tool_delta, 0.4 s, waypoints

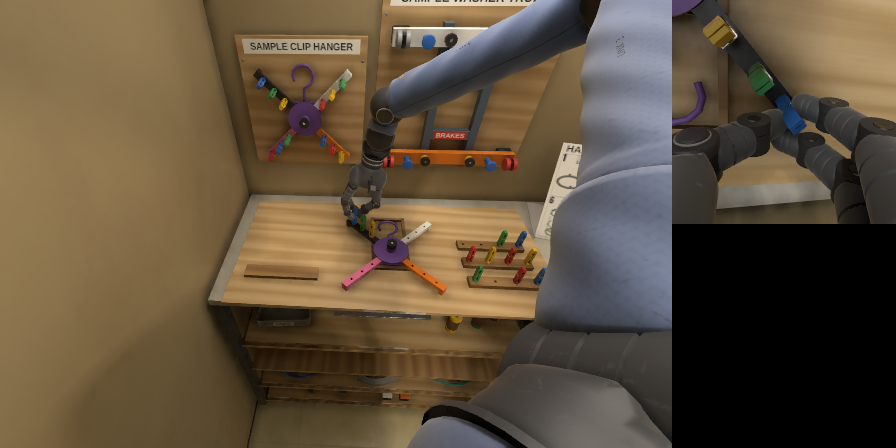R 63 642 765, -19 98 0, -98 -19 0, 0, tips 0 -9 175, 15 15 179, -15 0 174. Base. Head -32 41. Camera 1544, 0 67 74, 100 1 0

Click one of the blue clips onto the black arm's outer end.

R500501502500500500502t500495500i500505500m500505500 B500500500
